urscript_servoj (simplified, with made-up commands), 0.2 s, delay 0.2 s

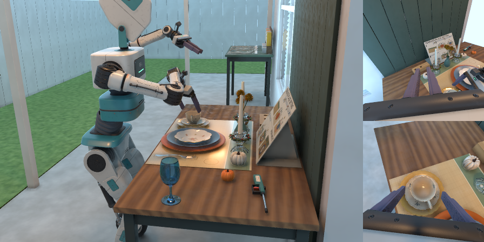R joints 72 -7 -85 97 -129 77 45, 371 220 109, 28 43 -86, 84 -54 0, 112. L joints 82 118 -58 118 136 -52 149, 406 411 411, 79 -44 -43, -49 -87 0, 20. Torso joints 331. Base. Camera 611 -1765 679, -14 94 -31, 99 14 -3
right: servoj([1.2510, -0.1156, -1.4820, 1.6974, -2.2510, 1.3445, 0.7886])
right: rq_move(32)
left: servoj([1.4277, 2.0627, -1.0061, 2.0530, 2.3704, -0.9051, 2.5959])
left: rq_move(215)
set_torso([0.331])
set_base([0.000, 0.000, 0.0000])

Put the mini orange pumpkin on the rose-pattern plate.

right: servoj([1.2882, 0.0698, -1.4093, 1.8750, -2.1806, 1.4073, 0.7891])
right: rq_move(105)
left: servoj([1.4273, 2.0626, -1.0051, 2.0533, 2.3694, -0.9052, 2.5972])
set_base([0.000, 0.000, -0.0002])
